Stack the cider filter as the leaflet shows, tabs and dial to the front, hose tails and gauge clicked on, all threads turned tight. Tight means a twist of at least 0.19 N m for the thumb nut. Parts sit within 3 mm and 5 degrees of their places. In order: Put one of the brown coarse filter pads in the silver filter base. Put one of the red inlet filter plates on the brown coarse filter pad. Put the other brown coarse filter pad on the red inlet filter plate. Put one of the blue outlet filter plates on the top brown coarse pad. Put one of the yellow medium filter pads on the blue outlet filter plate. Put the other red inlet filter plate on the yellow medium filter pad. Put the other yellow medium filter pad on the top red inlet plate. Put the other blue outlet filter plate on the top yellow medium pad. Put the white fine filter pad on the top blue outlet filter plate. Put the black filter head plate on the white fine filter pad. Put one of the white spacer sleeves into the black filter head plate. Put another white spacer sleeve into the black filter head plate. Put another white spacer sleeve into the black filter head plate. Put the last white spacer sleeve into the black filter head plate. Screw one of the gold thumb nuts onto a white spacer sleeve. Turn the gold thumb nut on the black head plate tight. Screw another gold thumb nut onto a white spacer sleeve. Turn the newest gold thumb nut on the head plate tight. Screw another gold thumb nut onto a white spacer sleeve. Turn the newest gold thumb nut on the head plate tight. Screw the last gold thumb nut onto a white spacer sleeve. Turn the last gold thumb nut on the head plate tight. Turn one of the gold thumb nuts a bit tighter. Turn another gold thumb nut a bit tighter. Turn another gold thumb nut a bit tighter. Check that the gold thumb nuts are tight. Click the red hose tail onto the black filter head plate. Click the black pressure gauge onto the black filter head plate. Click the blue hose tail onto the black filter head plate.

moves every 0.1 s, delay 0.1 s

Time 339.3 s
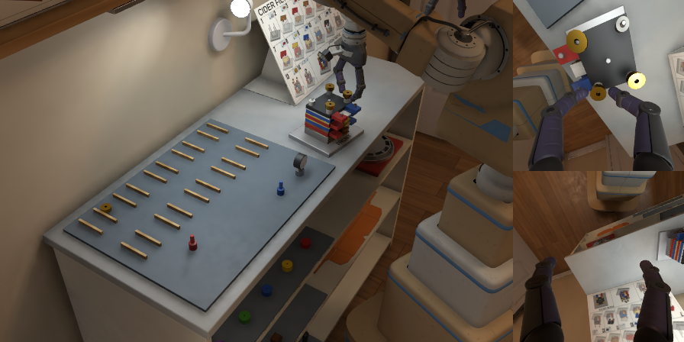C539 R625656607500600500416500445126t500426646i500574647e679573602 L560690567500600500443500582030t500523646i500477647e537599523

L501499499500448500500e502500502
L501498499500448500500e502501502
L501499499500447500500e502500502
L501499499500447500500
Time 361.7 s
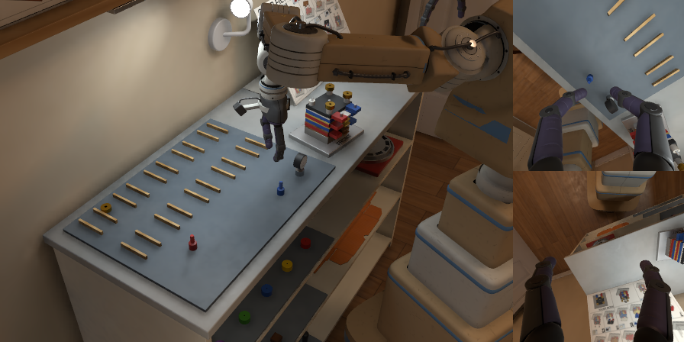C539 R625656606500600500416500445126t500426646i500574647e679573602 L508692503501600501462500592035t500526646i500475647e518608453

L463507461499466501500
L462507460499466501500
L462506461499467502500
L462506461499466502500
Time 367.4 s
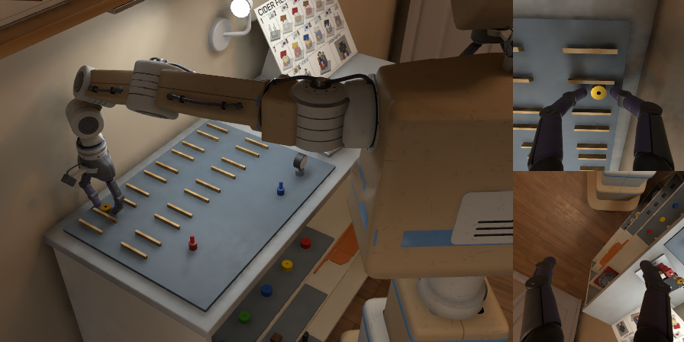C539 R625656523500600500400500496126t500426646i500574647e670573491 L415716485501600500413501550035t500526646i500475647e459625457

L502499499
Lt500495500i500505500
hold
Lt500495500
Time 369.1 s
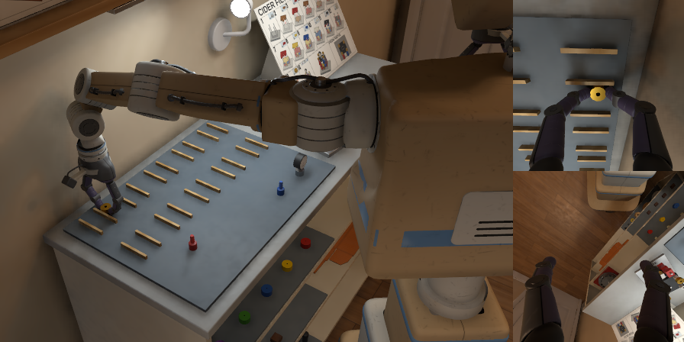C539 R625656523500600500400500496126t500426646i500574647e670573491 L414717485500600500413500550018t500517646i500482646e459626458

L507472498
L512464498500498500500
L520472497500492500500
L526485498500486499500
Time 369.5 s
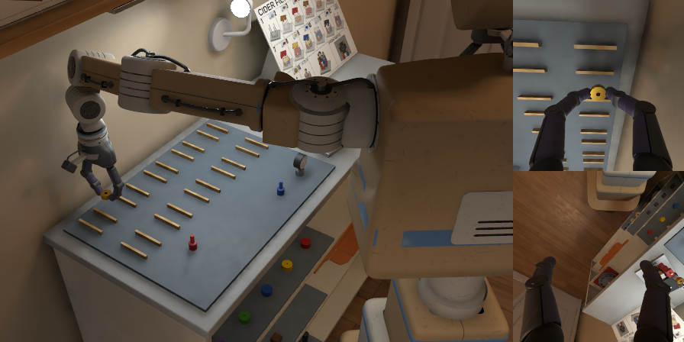C539 R625656523500600500400500496126t500426646i500574647e670573491 L417705485500600500412500547018t500517646i500482646e456619452

L532490498500482499500
L536491499499481500500
L538491499500481500500
L537492499500482499500
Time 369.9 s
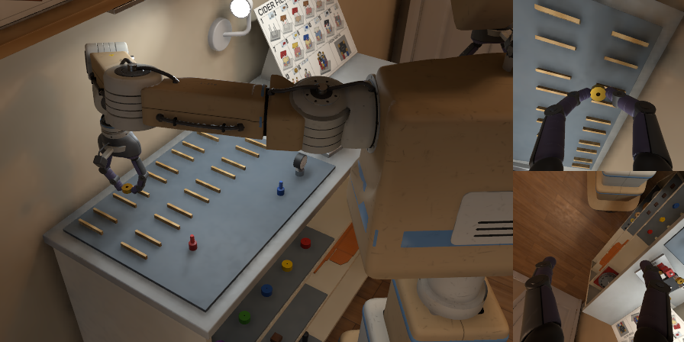C539 R625656523500600500400500496126t500426646i500574647e670573491 L431702485499600500403499523018t500517646i500482646e453618440

L536492499500483498500
L536493499500484498500
L537493501500484499500
L540491503499483499500
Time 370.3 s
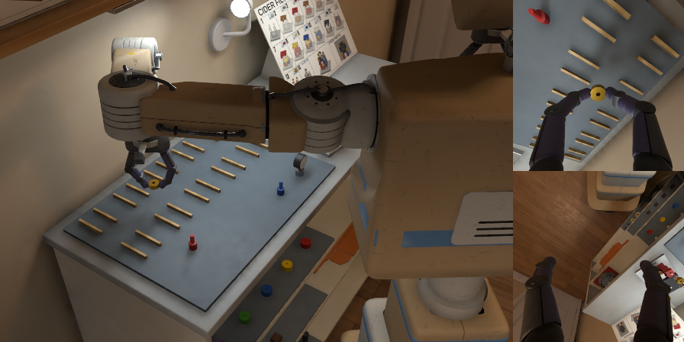C539 R625656523500600500400500496126t500426646i500574647e670573491 L446699485499600501400499497018t500517646i500482646e452618435

L541490505499482499500
L541490507500482499500
L541491510500482498500
L540491513500481498500e506480524
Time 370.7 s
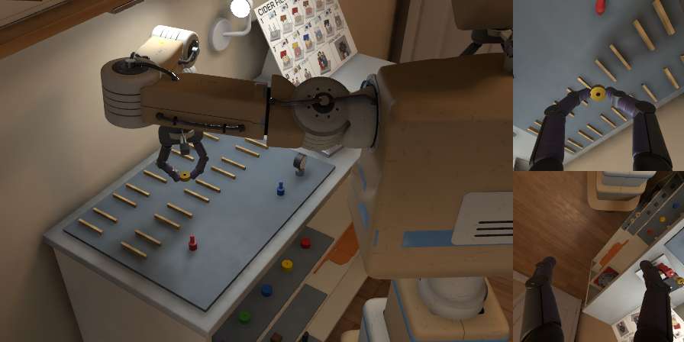C539 R625656523500600500400500496126t500426646i500574647e669573491 L463695489499600501404499471018t500517646i500482646e453615438

L539491515500481499500
L539490518500481499500
L539490520500482498500
L539490524500482498500
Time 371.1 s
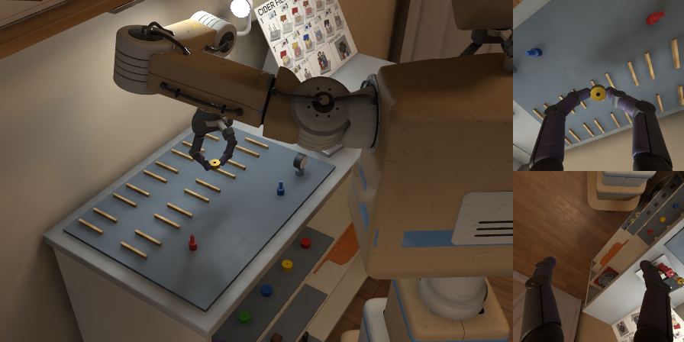C539 R625656523500600500400500496126t500426646i500574647e669573491 L481692498499600500418500443018t500517646i500482646e458605453

L540489528500481499500
L542489531500481499500
L544488532500481499500e532486541
L501498499500500500500
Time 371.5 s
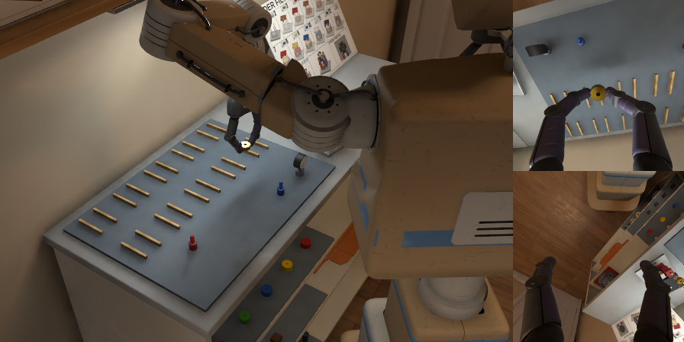C539 R625656523500600500400500496126t500426646i500574647e669573491 L494689507499600500432499427018t500517646i500482646e466600466

hold
hold
hold
hold
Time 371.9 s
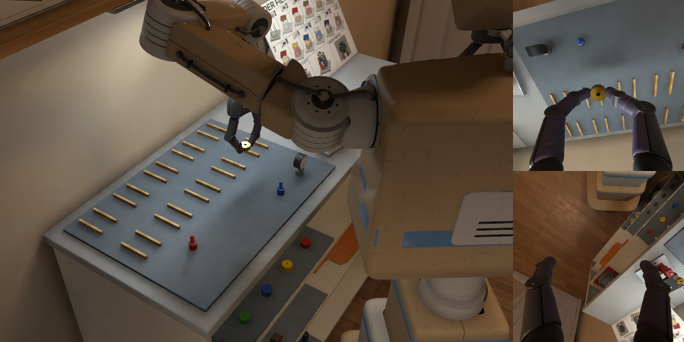C539 R625656523500600500400500496126t500426646i500574647e669573491 L494689507500600500432500427018t500517646i500482646e466600466

hold
Le499505501
hold
Le498509501
hold
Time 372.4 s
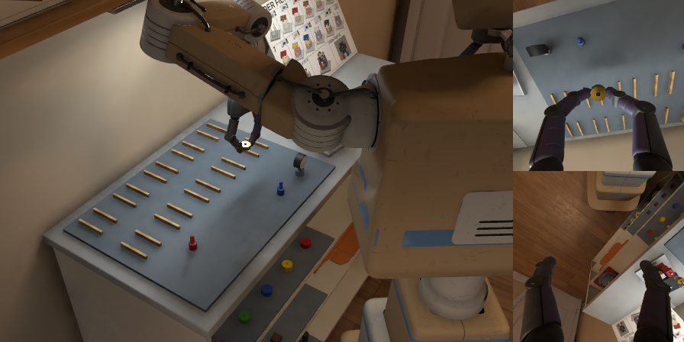C539 R625656523500600500400500496126t500426646i500574647e669573491 L494689507500600500432500427018t500517646i500482646e465601466

hold
hold
hold
hold
B502498502
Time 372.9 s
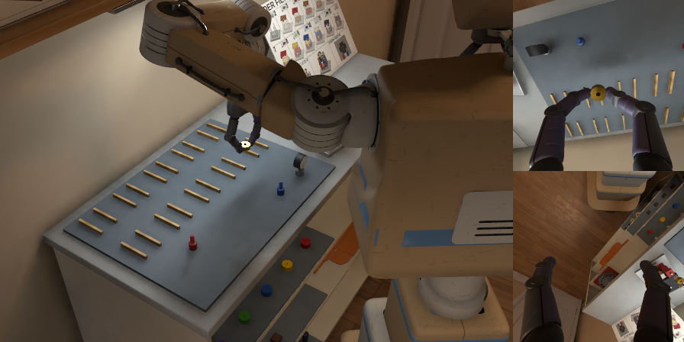C539 R625656523500600500400500496126t500426646i500574647e669573491 L494689507500600500432500427018t500517646i500482646e465603466

B506492508
B513484516
B519477523
B525470530
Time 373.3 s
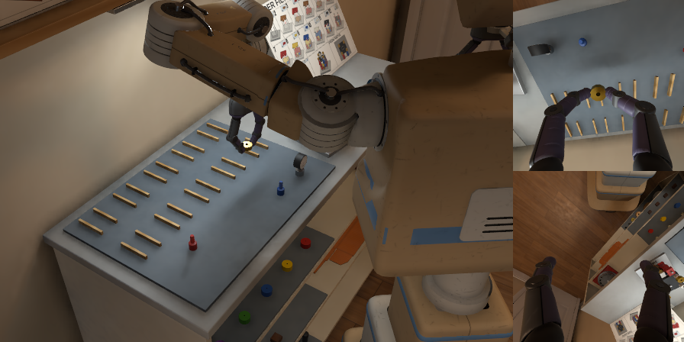C539 R626656528500600500400500493126t500426646i500574647e671573496 L496689508500600500435500424018t500517646i500482646e468603466

B531464537
B536459542
B539455546
B542453549
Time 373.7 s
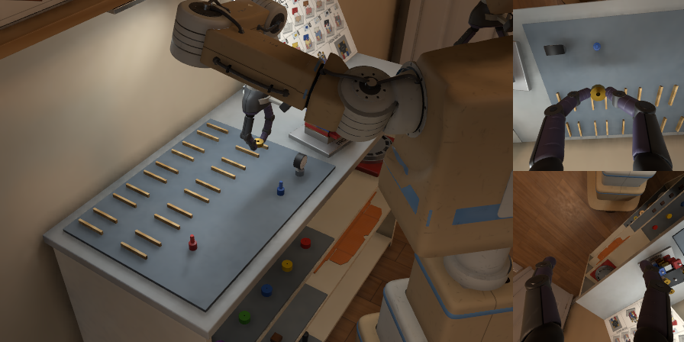C539 R630656549500600500402500479126t500426646i500574647e679573525 L503689512500600500445500416018t500517646i500482646e482603466

B545450552
B545449553
B544450552
B543451550
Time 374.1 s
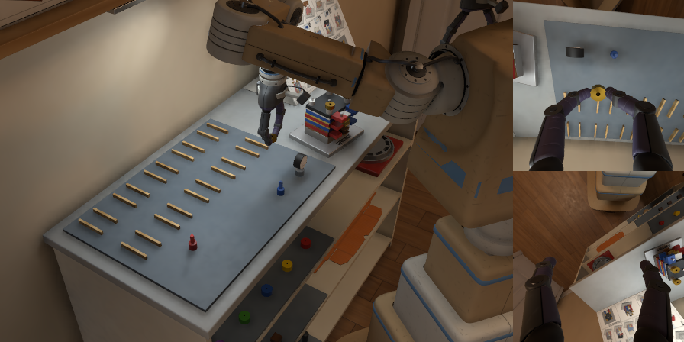C539 R631656571500600500406500466126t500426646i500574647e682573549 L510689516500600500457500409018t500517646i500482646e493603468

B539454546
B537457544
B533463539
B527469532
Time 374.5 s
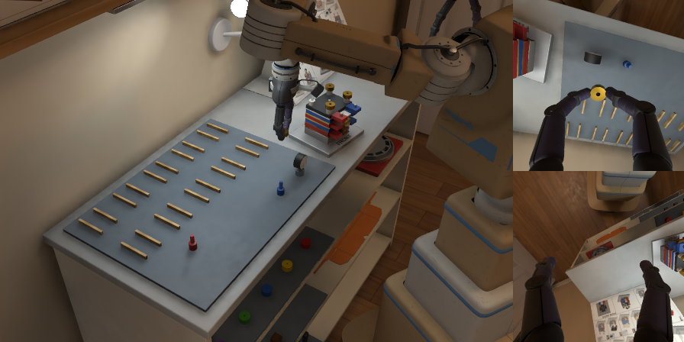C539 R628656592500600500412500453126t500426646i500574647e682573579 L517689522500600500470500404018t500517646i500482646e507603471

B521475525
B515482518
B508490510
hold
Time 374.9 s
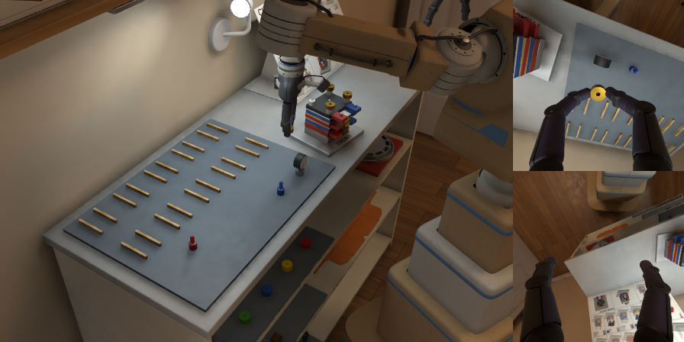C539 R626656603500600500415500447126t500426646i500574647e680573596 L520689525500600500477500403018t500517646i500482646e514603474

hold
hold
hold
hold
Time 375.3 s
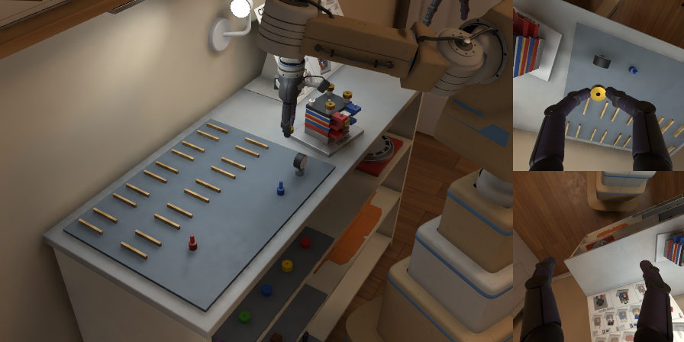C539 R626656603500600500415500447126t500426646i500574647e680573597 L520689524500600500477500403018t500517646i500482646e515603474

hold
hold
hold
L503496504500498500500
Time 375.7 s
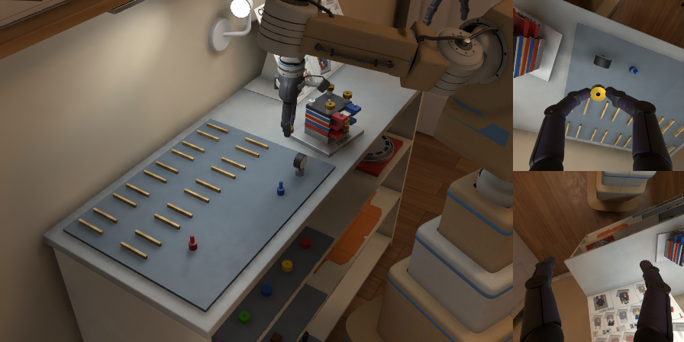C539 R626656603500600500415500447126t500426646i500574647e680573597 L520689524500600500477500403018t500517646i500482646e515603474

L506493510500496500500e503492513
L509489518500492500500e505487520
L512485526500488500500e507486527
L516483536500486500500e512483538
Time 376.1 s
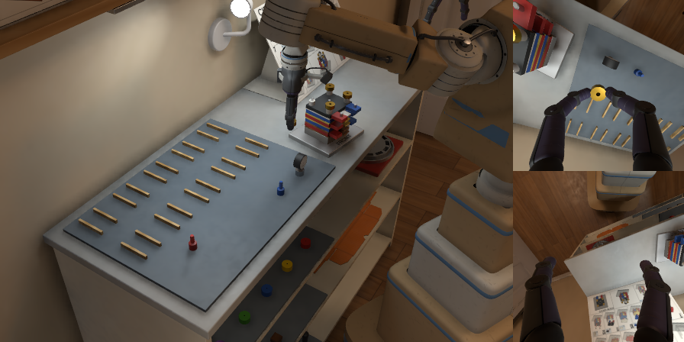C539 R626656603500600500415500447126t500426646i500574647e680573597 L522686530500600500486500401018t500517646i500482646e516600479

L519484542500484500500e517482544
L519489544500484500500e518490545
L519494546501485500500e519498545
L518498541501487500500e519502540
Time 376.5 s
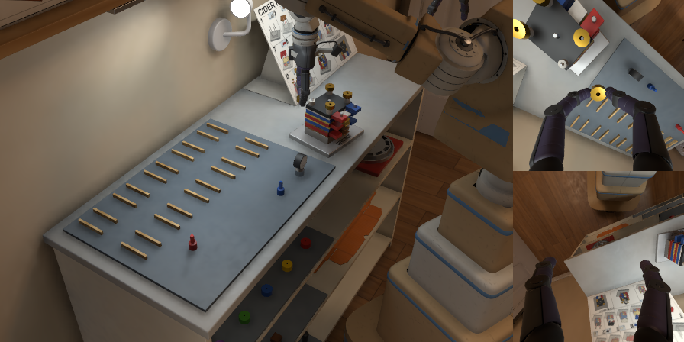C539 R626656603500600500415500447126t500426646i500574647e680573597 L529681549500600499510499400018t500517646i500482646e522593496

L516499535501489501500
L512499525501492501500
L508499515501495500500
L504499506
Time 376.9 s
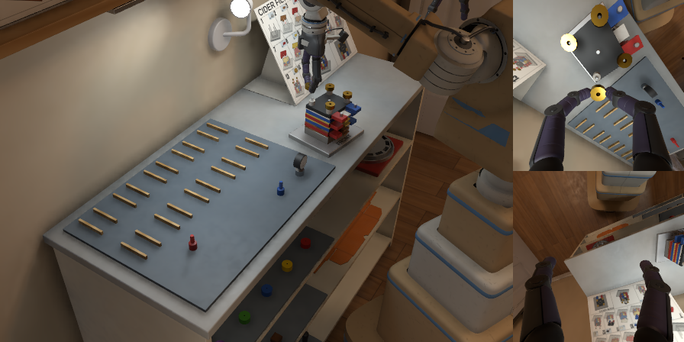C539 R626656603500600500415500447126t500426646i500574647e680573597 L535681563500600500524500403018t500517646i500482646e530594511

hold
hold
hold
hold
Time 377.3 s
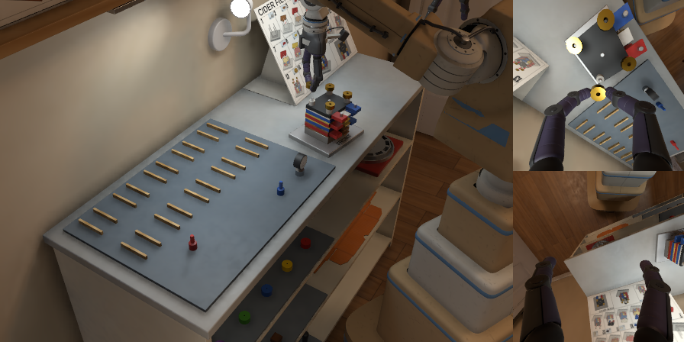C539 R626656603500600500415500447126t500426646i500574647e680573597 L535681564500600500525500403018t500517646i500482646e531594512

hold
L500498498
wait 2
L501499499
Lt500490496i500513495
L503501499
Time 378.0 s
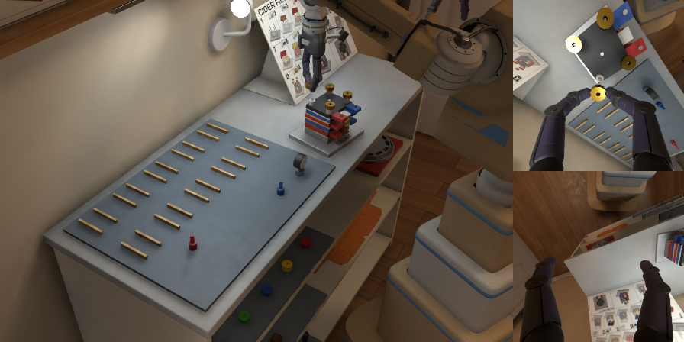C539 R626656603500600500415500447126t500426646i500574647e680573597 L535681564500600500525500403018t500517646i500482646e530594512

L505504498
L506507498
L505509498
L504510498
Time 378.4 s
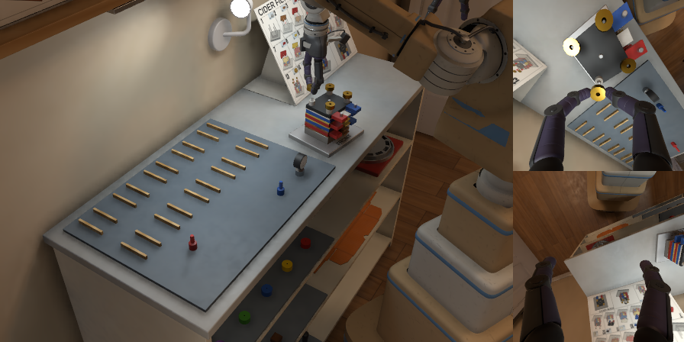C539 R626656603500600500415500447126t500426646i500574647e680573597 L536684563500600500525500403018t500517646i500482646e530596512

L503508499
L502505499
L501502499
hold
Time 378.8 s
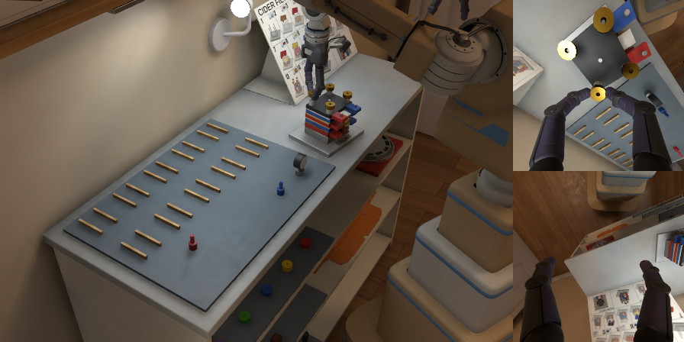C539 R626656603500600500415500447126t500426646i500574647e680573597 L537687563500600500525500403018t500517646i500482646e529598513

L501498499
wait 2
L501499499
L501500499
L501501499
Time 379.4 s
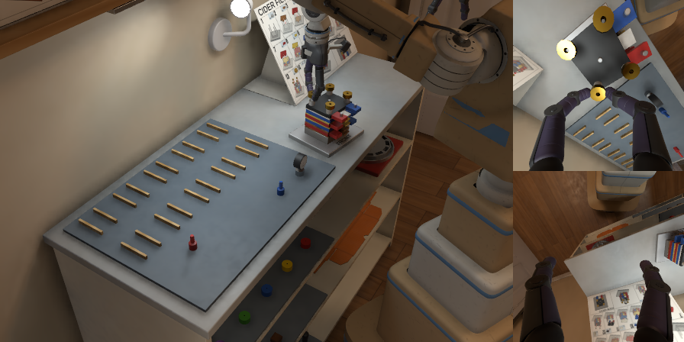C539 R626656603500600500415500447126t500426646i500574647e680573597 L537688563500600500525500403018t500517646i500482646e529598513

L501501499
L501501499
L501501499
hold
